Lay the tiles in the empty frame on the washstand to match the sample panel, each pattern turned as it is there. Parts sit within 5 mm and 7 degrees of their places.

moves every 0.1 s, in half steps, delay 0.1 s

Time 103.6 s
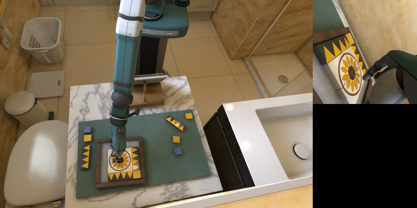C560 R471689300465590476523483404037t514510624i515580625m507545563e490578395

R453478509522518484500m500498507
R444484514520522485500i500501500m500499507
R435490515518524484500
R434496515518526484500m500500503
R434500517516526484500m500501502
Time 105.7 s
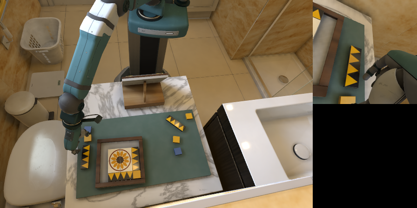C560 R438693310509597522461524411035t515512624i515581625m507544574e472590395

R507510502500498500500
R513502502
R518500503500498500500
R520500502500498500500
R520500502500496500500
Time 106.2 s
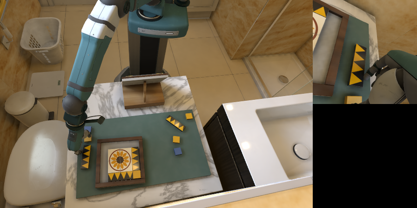C560 R440695310509597522462523411036t515512624i515581625m507544574e473590395

R517500501
R511500501
hold
R502500499
hold
hold
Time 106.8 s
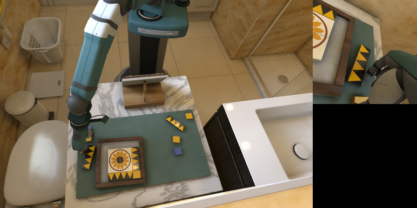C560 R444695310509597522463523410036t515512624i515581625m507544574e474589395

hold
R500496500i500499500
R500488500
R500480500500498500500
R502478499t500494500i500506500
R503476497497494503500t500482500i500518500
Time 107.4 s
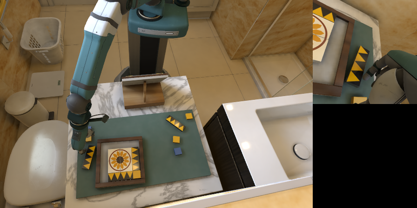C560 R444693310508597522464523410035t515512624i515581625m507544574e474587395

R503478495496488508500t501478499i501522499
R503480491494486508500t501481498i501517498
R504482486494488508500i500509498
R506486481494488508500
R507490477492488509500
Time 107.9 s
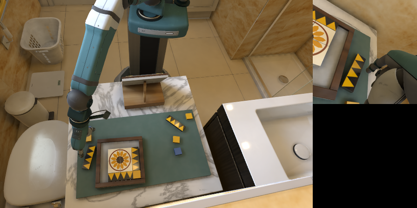C560 R444688308502598519471518406068t515490623i516603624m507544574e476584397

R508494474492488509500
R508496474492488509500
R508500474492488509500
R508506474492488509500
R507510477490490509500
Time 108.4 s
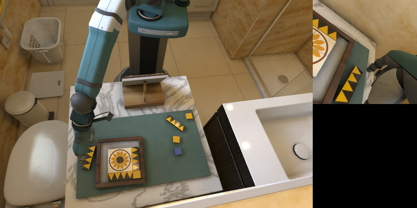C560 R446686301491599511482509402072t515488623i515605624m507544574e478585395

R506514481490492508500
R504516488492492507500
R502516493492494507500
R499510498
hold
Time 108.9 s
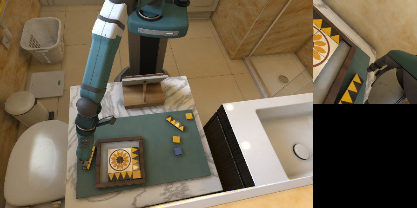C560 R447689296483599502489500401072t515488623i515605624m507544574e479588394

hold
hold
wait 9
R498520501
R494538500
R494536500
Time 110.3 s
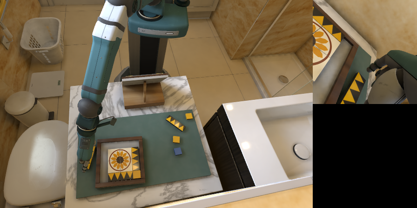C560 R446692296483599501489499401072t515488623i515605624m507544574e478589393

R496524501
R498512501
R498504501500500500500
R500500500
Rt500511502i500491502
Rt500512502i500490502
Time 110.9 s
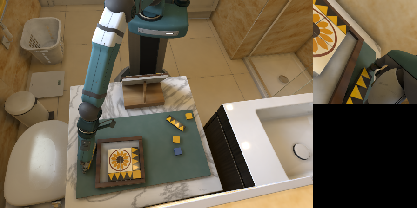C560 R445697296483598502489500401072t515488623i515605624m507544574e477593392

Ri500491501
Rt500506501i500495501
Rt500509502i500490503m500500498
Rt500510502i500488503m500500497
R500500500501498502500
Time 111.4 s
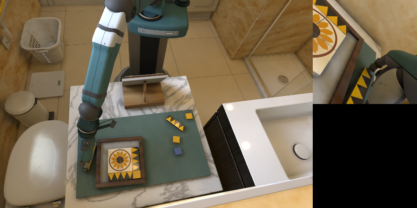C560 R446697296483599502489500401065t516493624i515602624m507544574e477593392

R501500502501490508500i500489502m500500497
R503502501501480515500t500511502m500500497
R504502501500476519500
R504502501499474521500m500500497
R503502503499476521500
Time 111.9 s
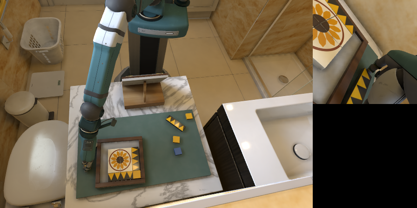C560 R446697296473596499502499400065t516492624i515600625m507544569e478592392

R503502503499476521500t499512502m500500497
R503502503497478522500
R503502501496480520500m500500497
R500500500499496504500
R499500498502512487500
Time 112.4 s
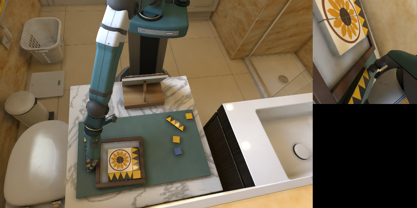C560 R446697296455589489523500403065t516493624i515601625m507544566e479590392

R499500496502520480500m500501498
R497498497502520480500
R496498499502522480500
R496496499503520482500
R497484499501512489500
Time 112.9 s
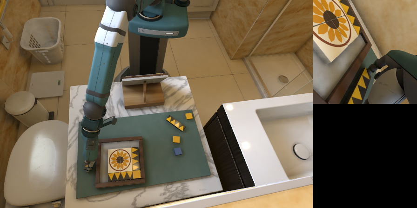C560 R446697296467594496509499400065t514493624i515601625m507545563e478592392

R504466499
R518446496500498500500
R534438489500494500500
R558458483500490500500
R571488479500488500500
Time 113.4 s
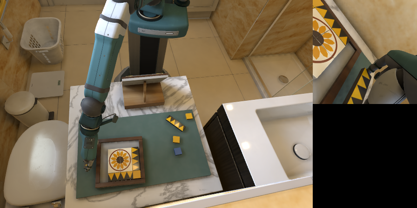C560 R449687295473596498504499400065t515493624i515601625m507545563e481585394

R558514483500490500500t501511502
R535528491500494500500
R513520496
hold
R504500499
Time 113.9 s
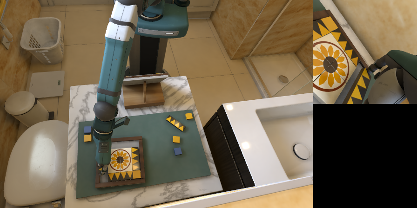C560 R461689292473596496511499401065t515493624i515601625m507545563e486587392

hold
hold
hold
R501506502500498500500
R503514501501498502500
